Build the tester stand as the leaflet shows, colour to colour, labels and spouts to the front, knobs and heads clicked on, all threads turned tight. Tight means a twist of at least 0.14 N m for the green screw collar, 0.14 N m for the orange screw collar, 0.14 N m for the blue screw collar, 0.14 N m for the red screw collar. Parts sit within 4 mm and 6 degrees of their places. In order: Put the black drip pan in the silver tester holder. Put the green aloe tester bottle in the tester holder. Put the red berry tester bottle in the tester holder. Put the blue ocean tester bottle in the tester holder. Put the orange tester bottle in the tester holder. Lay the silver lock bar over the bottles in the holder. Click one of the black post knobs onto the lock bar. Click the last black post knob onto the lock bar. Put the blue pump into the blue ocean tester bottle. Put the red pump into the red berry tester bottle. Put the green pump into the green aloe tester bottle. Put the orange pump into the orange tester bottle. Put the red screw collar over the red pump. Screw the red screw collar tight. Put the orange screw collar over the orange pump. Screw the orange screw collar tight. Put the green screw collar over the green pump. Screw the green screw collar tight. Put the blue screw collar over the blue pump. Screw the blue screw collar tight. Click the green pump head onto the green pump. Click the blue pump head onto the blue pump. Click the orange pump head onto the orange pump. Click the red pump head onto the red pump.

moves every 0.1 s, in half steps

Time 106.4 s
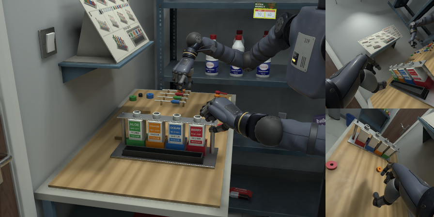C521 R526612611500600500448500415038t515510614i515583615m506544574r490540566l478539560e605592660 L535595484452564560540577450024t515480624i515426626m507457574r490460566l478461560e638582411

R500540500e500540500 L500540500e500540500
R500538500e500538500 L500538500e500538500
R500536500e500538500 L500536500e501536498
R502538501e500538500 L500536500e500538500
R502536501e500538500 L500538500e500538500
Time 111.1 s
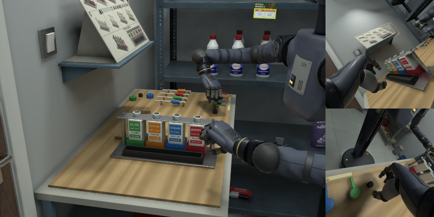C521 R562633631500600500551500414029t515517625i515577625m506544574r490540566l479539560e619587675 L535611484452564560540577450024t515480624i515426626m507457574r490460566l478461560e638600410

R511516509e506496502
R502506504500498500500
hold
hold
hold
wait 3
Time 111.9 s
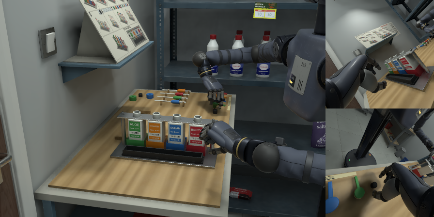C521 R563635632500600500554500416029t515517625i515577625m506544574r490540566l479539560e620586676 L535611484452564560540577450024t515480624i515426626m507457574r490460566l478461560e638600410

hold
R500516500t500506500i500495500
R499530502
R499530502i500495500
R500524500t500505500i500495500
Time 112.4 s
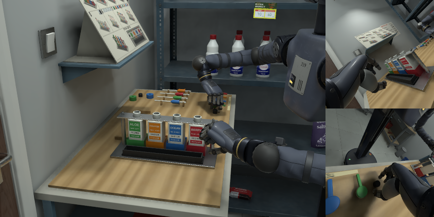C521 R563641632500600500554500416021t515522625i515572625m506544574r490540566l479539560e620589675 L535611484452564560540577450024t515480624i515426626m507457574r490460566l478461560e638600410

R500516500t500505500i500495500
Rt500505500i500495500
R500502500t500505500i500495500
Rt500505500i500495500
Rt500505500i500495500
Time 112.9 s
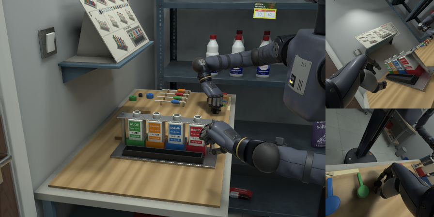C521 R563642632500600500554500416010t515529625i515565626m506544574r490540566l479539560e620590675 L535611484452564560540577450024t515480624i515426626m507457574r490460566l478461560e638600410

Rt500505500i500495500
Rt500502499i500498499
Rt501507498i501493498m500500499l500500499
Rt501513496i502487496m500500497r500500497l500500497
Rt501517495i502484495
Rt501516495m500500497r500500497
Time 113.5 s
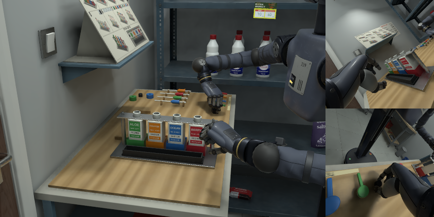C521 R563642632500600500554500416007t515531624i515562625m506544572r490540563l479539557e620590675 L535611484452564560540577450024t515480624i515426626m507457574r490460566l478461560e638600410

Rt501514496i502487496m500500497r500500497l501501498
R499496497t501507498i501494498m500500497l501501498
R498480482m500500497r500500497l501501498
R494464462498502499500m500500497r500501497l500500498
R489458437498506499500m500500497l500500498
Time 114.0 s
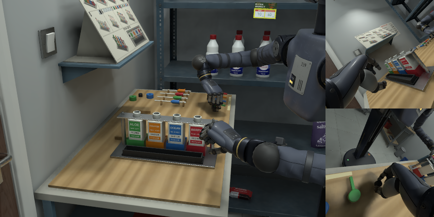C521 R562637626500600500552500415007t515531624i515563625m507544567r490541559l479540554e618591674 L535611484452564560540577450024t515480624i515426626m507457574r490460566l478461560e638600410

R485458418500508500500
R485458408500508500500m500500497r500501499l500501498
R483460407500508500500t500507498m500501498r500501499
R483462407500508500500t500509498i501491498r500501499
R484464405499508502500t500507498i501493498m500501499r500501499
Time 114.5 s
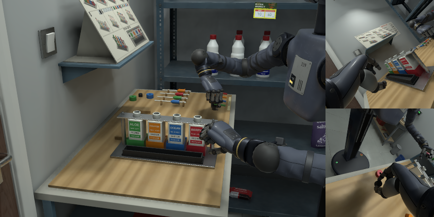C521 R557626601500600501546500411008t515531624i515563625m507545564r490542558l478541552e603601666 L535611484452564560540577450024t515480624i515426626m507457574r490460566l478461560e638600410

R484464405499506502500
R482464404498506499500i501492498
R481466406498508499500
R481466406499508502500t501509498i501491498
R484466405499506502500t501511497i501490497r500501499e427492444
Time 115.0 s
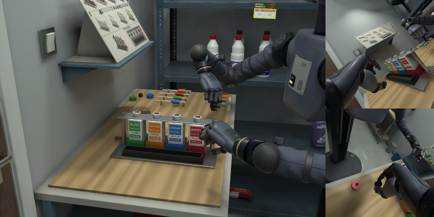C521 R552616574500600500540500409008t515531624i515563625m507545564r490542557l478541552e582608650 L535611484452564560540577450024t515480624i515426626m507457574r490460566l478461560e638600410

R484466405498506499500t501507498i501493498e428482442
R483466407498508499500t501509498i501491498
R483466407499508502500t501510497i502490497
R484464405499506502500t501512497i502488497m500500499l500501499
R484462405497506501500t501513496i502486496
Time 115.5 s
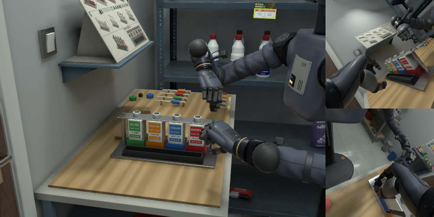C521 R548607548501600501535500406007t515532624i516563625m507545563r490543556l478542551e564604630 L535611484452564560540577450024t515480624i515426626m507457574r490460566l478461560e638600410

R485464408497508501500t501515495i502485495
R487470415499508502500i502484495
R491484434499508502500t502515495
R494496455500506500500
R497502479t501513497i502487496
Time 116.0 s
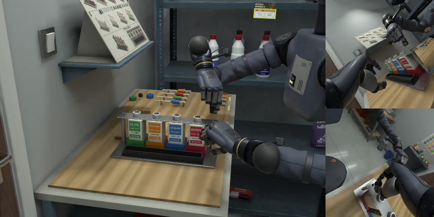C521 R545602530501600501529501404007t515532624i515563625m507545563r490543556l478542551e555599613 L535611484452564560540577450024t515480624i515426626m507457574r490460566l478461560e638600410

Rt501508498i502491497
Rt500506499i501493498
R501500503499500502500t501507498m500500501l501499501
Rr500499501
R500500500
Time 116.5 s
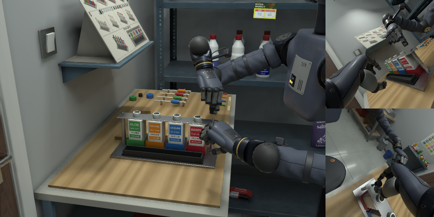C521 R545602530500600500529500404008t515531624i515563625m507545563r490543557l478541552e555599613 L535611484452564560540577450024t515480624i515426626m507457574r490460566l478461560e638600410

hold
hold
R502502501497500498500
R503504499495500497500
R502512501
R502518501
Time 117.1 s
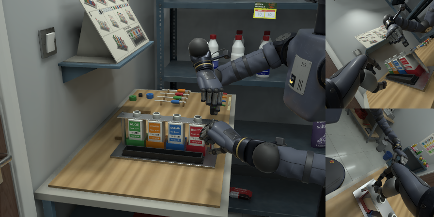C521 R545603530501600498529498404008t515531624i515563625m507545563r490542557l479541552e556601613 L535611484452564560540577450024t515480624i515426626m507457574r490460566l478461560e638600410

R500520500
R500516500
R500512500
R500508500
R500508500
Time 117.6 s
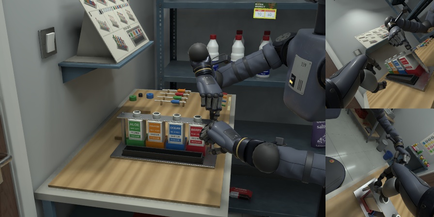C521 R545607530501600498529498404008t515531624i515563625m507545563r490542557l478541552e557603614 L535611484452564560540577450024t515480624i515426626m507457574r490460566l478461560e638600410

R500508500
R500506500
R500504500
hold
hold
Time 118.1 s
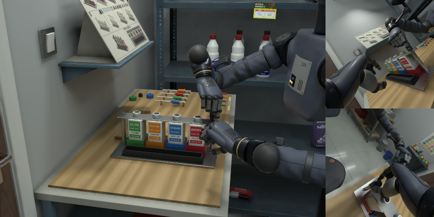C521 R545609529501600498529498404008t515531624i515563625m507545563r490542557l478541552e558604615 L535611484452564560540577450024t515480624i515426626m507457574r490460566l478461560e638600410

hold
hold
hold
Rt500504499i501496499
R500498500t499500500i500499500
Rt500498500i500501500
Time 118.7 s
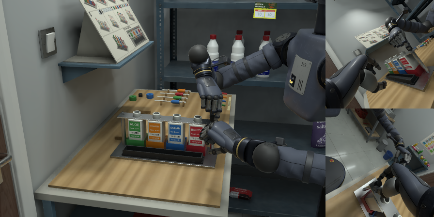C521 R545609529501600498529498404009t515531624i515564626m507545563r490542557l478541552e558604615 L535611484452564560540577450024t515480624i515426626m507457574r490460566l478461560e638600410

R500496500t500497500i499503500
R498486499t501496500i500504500
R498478499t500497500
R499480497m500500502r500500502l500499503
R499486497m500500506r500497504
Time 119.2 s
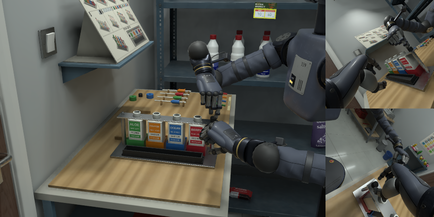C521 R545605529501600498529498404015t515526625i515568626m507545564r490542558l478541552e556602613 L535611484452564560540577450024t515480624i515426626m507457574r490460566l478461560e638600410

R498492499r500498506
Rm499500505r500500504l501498503
Rr500500504l501498503
Rm500500502
R502500501502500501500t500505500i500495500m500499504r500499503l500500503
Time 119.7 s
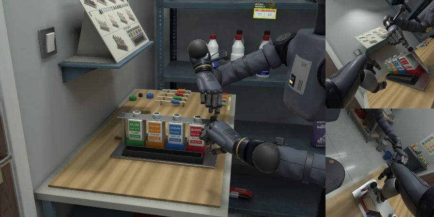C521 R545604529501600498529498404015t515526625i515568626m506545570r490540564l479538557e556601613 L535611484452564560540577450024t515480624i515426626m507457574r490460566l478461560e638600410

R500502500i500494500
R500502500t500505500i500493500l500501502
R500504500t499505500i500493500
R500504500502500501500t500504500i501493500
Rt500505500i501493500
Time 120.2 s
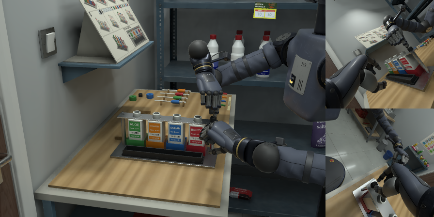C521 R545605529501600499529499404003t515533625i516559626m506544574r490540566l479539560e556601613 L535611484452564560540577450024t515480624i515426626m507457574r490460566l478461560e638600410

R502502501t500505500i501493500
R502506501t500505500i501494499
R500508500t500505500
R500510500502500501500t500505500
R500514500t500503499i500498499
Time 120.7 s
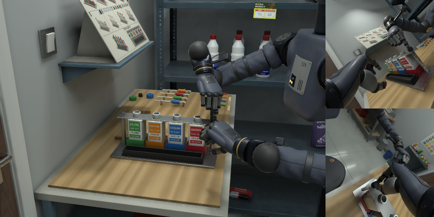C521 R545606529500600500529500404000t515539625i517552625m506544574r490540566l479539560e556601613 L535611484452564560540577450024t515480624i515426626m507457574r490460566l478461560e638600410

R500518500t501507497i501493498m500500499r500501498l500500499
R499522502t501508497i501492498m500500497r500500497l500500497
R499522502501500498500
R498524503m500500497r500500497
R499524502m500500497r500500497l501501498
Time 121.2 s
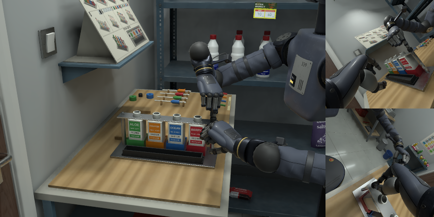C521 R545606529500600499528499404000t515538625i517550625m506544571r490540563l479539557e556602613 L535611484452564560540577450024t515480624i515426626m507457574r490460566l478461560e638600410

hold
hold
R498502503502502497500t501506498i501497499m500500499r500501499l500500499
R496484509502508497500t500495499i499510501m500500502r500500501l500500501
R491482525501518498500t500482500i498522502m500500505r499501504
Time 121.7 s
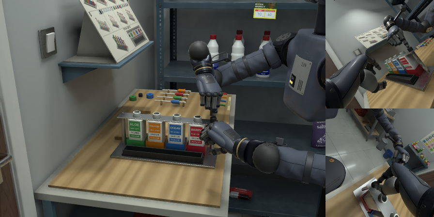C521 R545605529501600500526500403000t515538624i517550625m506544569r491540561l479540555e556601614 L535612484452564560540577450024t515480624i515426626m507457574r490460566l478461560e638600410

R486492543501530496500t500478500i498527501r499500504
R482502555501536496500i498522499m500500504l500500502
R480508559501536496500t500491500i499511498r500500502
R477510559501536496500i500504499l500500502
R477510559499536494500
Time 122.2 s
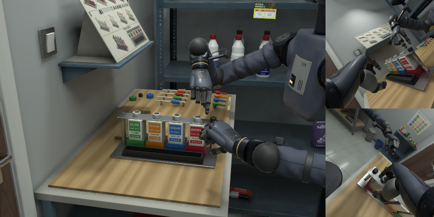C521 R540606544505600500494500400029t515516625i515577626m506544574r490540565l479540558e561602628 L535611484452564560540577450024t515480624i515426626m507457574r490460566l478461560e638600410

R478510562499536494500l500499501
R478512565501536496500
R477512564501536496500
R477512564499536494500l501500501
R476512565498536496500
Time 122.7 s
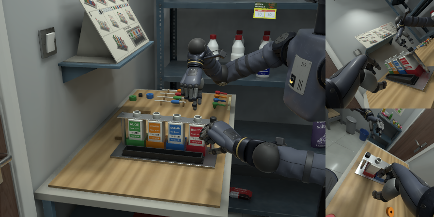C521 R533609561509599496460500408030t515516625i515577625m506544574r490540566l478539559e572603643 L535611484452564560540577450024t515480624i515426626m507457574r490460566l478461560e638600410

R474512567498536496500
R473512569498536496500
R471512569498536496500
R469514571498536496500
R468514573498536496500e539498531
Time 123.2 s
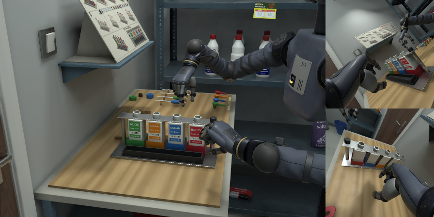C521 R526612580511599490431500428030t515516625i515577625m506544574r490540566l479539560e583602655 L535611484452564560540577450024t515480624i515426626m507457574r490460566l478461560e638600410

R467514574497536498500
R466514576497536498500
R465514578497534498500
R461514580497536498500
R459514583497536498500
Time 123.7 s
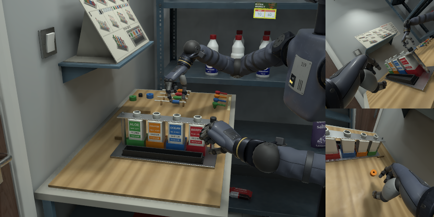C521 R516616601509598483411500455030t515516625i515577625m506544574r490540566l479539560e593600662 L535611484452564560540577450024t515480624i515426626m507457574r490460566l478461560e638600410

R459516583497536498500
R459516583496536499500
R458516585496536499500
R459514583496536499500
R462514583496536499500
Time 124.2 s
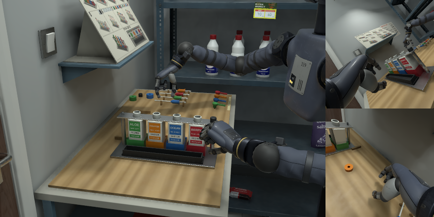C521 R504620624503597476401500488030t515516625i515577625m506544574r490540566l479539560e598598665 L535611484452564560540577450024t515480624i515426626m507457574r490460566l478461560e638600410

R464514582496536499500
R464514582497538501500
R467514582496538502500
R469514578496536502500
R472514578496536502500
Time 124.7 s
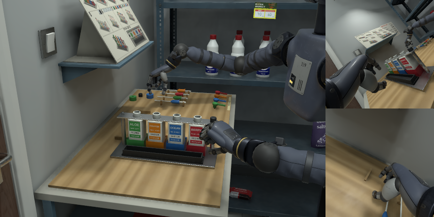C521 R494624647494596472403501523030t515516625i515577625m506544574r490540566l479539560e598598666 L535611484452564560540577450024t515480624i515426626m507457574r490460566l478461560e638600410

R472512578496536502500
R473514576496536502500
R474514574496536502500
R476514573498536503500
R477512574498538503500
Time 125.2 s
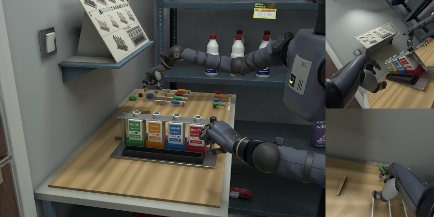C521 R486628668482594471416500554030t515516625i515577625m506544574r490540566l479539560e595599664 L535611484452564560540577450024t515480624i515426626m507457574r490460566l478461560e638600410

R478512569498538503500
R479512568498536503500
R479514563498536503500
R480514559498536503500
R481512554499536504500
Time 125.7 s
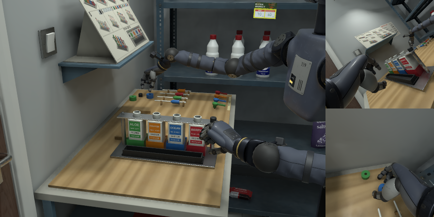C521 R480631686470593477440501580030t515516625i515577625m506544574r490540566l479539560e587599659 L535611484452564560540577450024t515480624i515426626m507457574r490460566l478461560e638600410

R484512549499536504500
R486512539499536504500
R488510528499534504500
R488512514499526504500
R492514504501516503500
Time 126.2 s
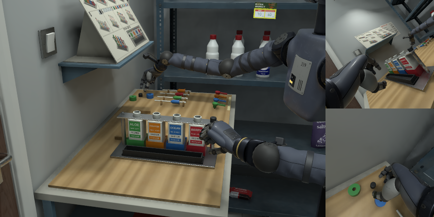C521 R476634696461591486467500594030t515516625i515577625m506544574r490540566l479539560e580599654 L535611484452564560540577450024t515480624i515426626m507457574r490460566l478461560e638600410

R496510499
hold
hold
hold
hold
R497514498t501505500i500495500
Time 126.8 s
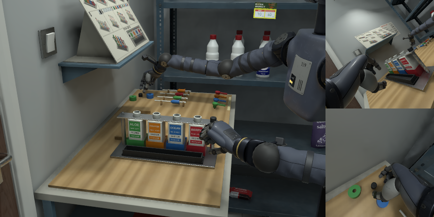C521 R475636696460591487470500595030t515516625i515577625m506544574r490540566l479539560e579599653 L535611484452564560540577450024t515480624i515426626m507457574r490460566l478461560e638600410

R492526497500502500500
R489528495t500505500i500495500
R491522496t500505500i500495500
R494512498t500505500i500495500
R498506499i500495500
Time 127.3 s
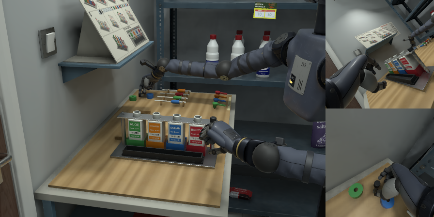C521 R473642696460591487470500595018t515524625i515569626m506544574r490540566l479539560e576600650 L535611484452564560540577450024t515480624i515426626m507457574r490460566l478461560e638600410

R498502499t500505500i500495500
Rt500505500i500495500
Rt500505500i500495500
Rt500505500i500494500
Rt499505500i500494500
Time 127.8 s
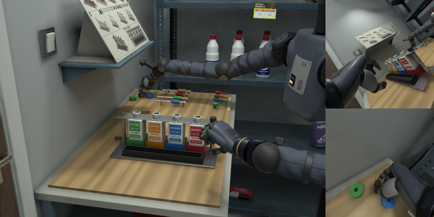C521 R473642696460591488470500595009t515529625i515563626m506544574r490540566l479539560e576600650 L535611484452564560540577450024t515480624i515426626m507457574r490460566l478461560e638600410

Rt500504499i500496499
Rt500510497i501490497m500500497r500500498l500500498
Rt501515495i502485494r500500497
Rt502516494i503485494m500500497l501500497
Rt502517494i503483494m500500497r500500497l501500497
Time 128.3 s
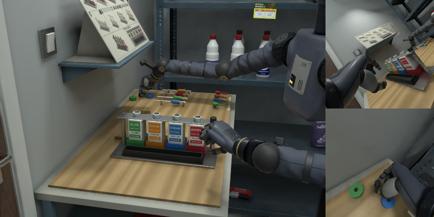C521 R473642696460591488470500596007t515531624i516561625m506544572r490540563l479539557e576600650 L535611484452564560540577450024t515480624i515426626m507457574r490460566l478461560e638600410

R502496497t502517495i503484495m500500497r500500497
R503480481500496500500m500500497l500500498
R505464460500492500500m500500497r500500497l500500498
R509462432500486500500e534512521
R514466411500482500500m500500497r500501497l500501498
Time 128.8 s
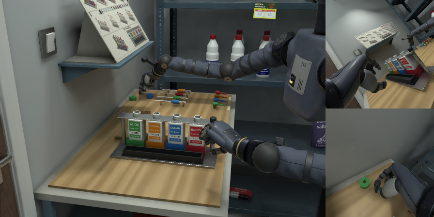C521 R475635684461591485463499593006t515531624i516562626m506544567r490540559l479539554e581602653 L535611484452564560540577450024t515480624i515426626m507457574r490460566l478461560e638600410

R514474399500480500500
R514476396498480499500i502483494m500500497r500501498l500501498
R514478396498480499500
R514480396498480499500
R514480396498480499500m500501498r499501499l500501499e504508498
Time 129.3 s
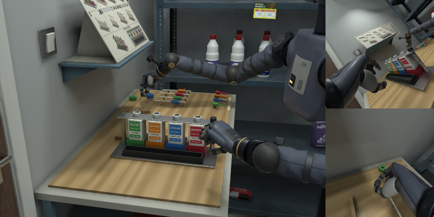C521 R479629656464591478447500585007t515531624i516561626m507544564r490541557l478541552e587607654 L535611484452564560540577450024t515480624i515426626m507457574r490460566l478461560e638600410

R512478395498480499500e499506494
R509474396498480499500e491506489
R507474396498480499500r500501499
R503470398500480500500
R500468399500480500500
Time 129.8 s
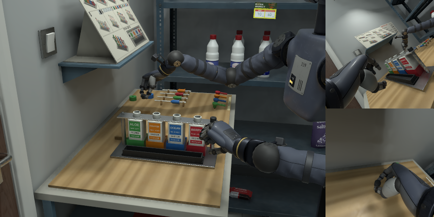C521 R481621627469591472432499574007t516531624i516561626m507545563r490543556l478542551e584609651 L535611484452564560540577450024t515480624i515426626m507457574r490460566l478461560e638600410

R495466400498482499500
R488468398498484499500
R483470400500486500500
R480474400500488500500e451490451
R478474399500490500500
